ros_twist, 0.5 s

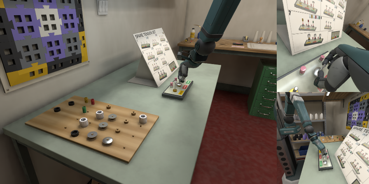R 417 -462 48, 23 7 -97, 30 -96 0, 9, tips 18 29 106, 18 64 107, 6 44 72. Base. Camera 316 395 375, 32 -85 -42, -93 -36 0

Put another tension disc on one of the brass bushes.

twist: {linear: {x: 0.000, y: 0.000, z: 0.018}, angular: {x: 0.01, y: -0.03, z: -0.04}}
gripper: {position: 0.010}
thumb: {thumb_x: 0.000, thumb_y: 0.000, thumb_z: 0.000}
index: {index_x: 0.000, index_y: 0.000, index_z: 0.000}
middle: {middle_x: 0.000, middle_y: -0.001, middle_z: 0.002}
cmd_vel: {linear: {x: 0.000, y: 0.000}, angular: {z: 0.000}}
